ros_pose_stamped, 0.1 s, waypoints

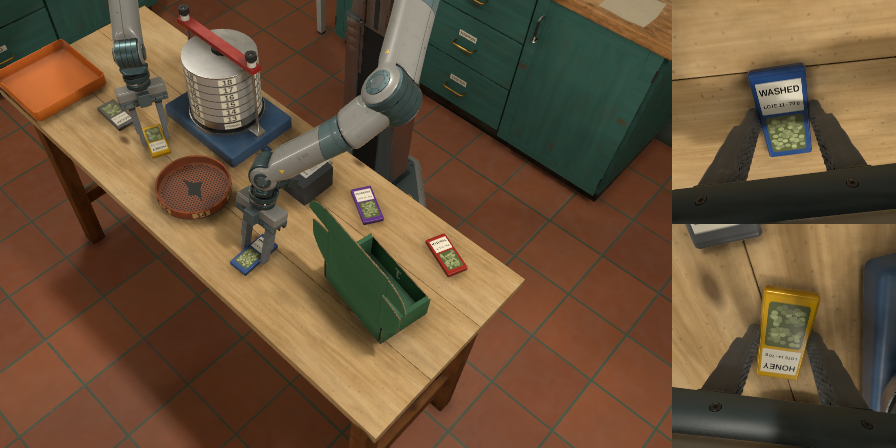R 630 -211 18, 9 22 -97, -93 37 0, 55. L 694 280 17, 24 1 -97, -4 100 0, 56. Base. Camera 1266 1058 1420, -44 -40 -80, -69 72 2
right_pose: {position: {x: 0.6300, y: -0.2109, z: 0.0178}, orientation: {x: -0.557, y: 0.822, z: 0.069, w: 0.100}}
right_gripper: {position: 0.0553}
left_pose: {position: {x: 0.6939, y: 0.2802, z: 0.0170}, orientation: {x: -0.021, y: 0.992, z: 0.004, w: 0.121}}
left_gripper: {position: 0.0559}
base: {forward: 0.0000, left: 0.0000, turn_left: 0.000}

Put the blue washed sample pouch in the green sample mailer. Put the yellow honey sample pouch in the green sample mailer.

right_pose: {position: {x: 0.6295, y: -0.2142, z: 0.0931}, orientation: {x: -0.556, y: 0.822, z: 0.067, w: 0.102}}
right_gripper: {position: 0.0530}
left_pose: {position: {x: 0.6882, y: 0.2805, z: 0.0867}, orientation: {x: -0.019, y: 0.993, z: 0.004, w: 0.119}}
left_gripper: {position: 0.0546}
base: {forward: 0.0002, left: -0.0006, turn_left: 0.000}
